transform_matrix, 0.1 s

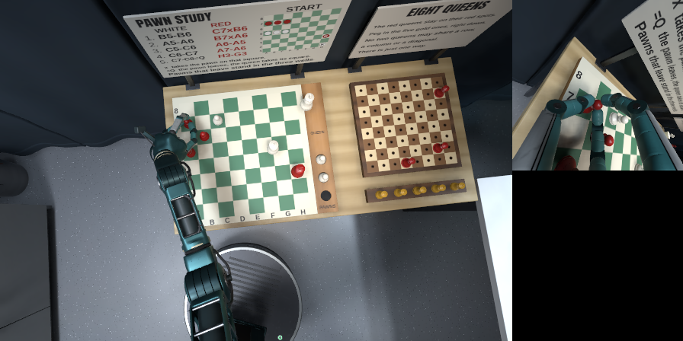R 618 325 36, 83 -3 -56, 25 -88 41, 15, tips 0 -15 153, 13 7 153, -15 8 153. Base. Camera 419 56 1015, 12 3 -99, 26 -96 0
matrix: 0.504 0.248 0.827 0.618 0.480 -0.876 -0.030 0.325 0.717 0.413 -0.561 0.036; gripper: 0.015; thumb: 0.000 -0.015 0.153; index: 0.013 0.007 0.153; middle: -0.015 0.008 0.153
base: 0.000 0.000 0.000

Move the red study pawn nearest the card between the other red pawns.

matrix: 0.505 0.248 0.827 0.618 0.481 -0.876 -0.030 0.325 0.717 0.413 -0.562 0.039; gripper: 0.000; thumb: 0.000 -0.010 0.151; index: 0.008 0.004 0.151; middle: -0.010 0.005 0.150
